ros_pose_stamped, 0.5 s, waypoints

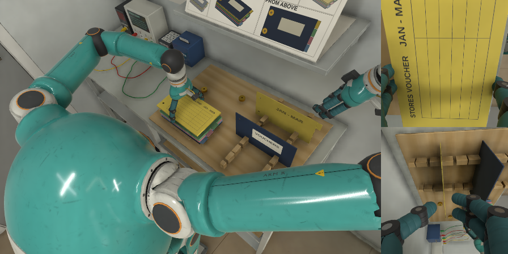R 480 -427 222, 12 48 -87, -97 25 0, 20, tips 0 -19 145, 12 18 147, -12 18 147. L 417 10 78, 3 1 -100, -95 30 -2, 126, tips 0 71 146, 12 -72 146, -12 -71 146. Base. Camera -37 -397 786, 44 40 -81, 49 -86 -16
right_pose: {position: {x: 0.4800, y: -0.4273, z: 0.2216}, orientation: {x: -0.592, y: 0.764, z: 0.156, w: 0.203}}
right_gripper: {position: 0.0202}
right_thumb: {thumb_x: 0.0000, thumb_y: -0.0194, thumb_z: 0.1452}
right_index: {index_x: 0.0115, index_y: 0.0179, index_z: 0.1468}
right_middle: {middle_x: -0.0115, middle_y: 0.0178, middle_z: 0.1467}
left_pose: {position: {x: 0.4169, y: 0.0099, z: 0.0781}, orientation: {x: -0.591, y: 0.807, z: -0.004, w: 0.016}}
left_gripper: {position: 0.1260}
left_thumb: {thumb_x: 0.0000, thumb_y: 0.0713, thumb_z: 0.1463}
left_index: {index_x: 0.0115, index_y: -0.0724, index_z: 0.1462}
left_middle: {middle_x: -0.0115, middle_y: -0.0712, middle_z: 0.1464}
base: {forward: 0.0000, left: 0.0000, turn_left: 0.000}

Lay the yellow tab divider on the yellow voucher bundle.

right_pose: {position: {x: 0.4932, y: -0.4001, z: 0.1712}, orientation: {x: -0.589, y: 0.766, z: 0.154, w: 0.207}}
right_gripper: {position: 0.0201}
right_thumb: {thumb_x: 0.0000, thumb_y: -0.0196, thumb_z: 0.1454}
right_index: {index_x: 0.0115, index_y: 0.0180, index_z: 0.1468}
right_middle: {middle_x: -0.0115, middle_y: 0.0181, middle_z: 0.1471}
left_pose: {position: {x: 0.4173, y: 0.0098, z: 0.0775}, orientation: {x: -0.591, y: 0.807, z: -0.006, w: 0.016}}
left_gripper: {position: 0.1110}
left_thumb: {thumb_x: 0.0000, thumb_y: 0.0518, thumb_z: 0.1511}
left_index: {index_x: 0.0115, index_y: -0.0583, index_z: 0.1502}
left_middle: {middle_x: -0.0115, middle_y: -0.0576, middle_z: 0.1507}
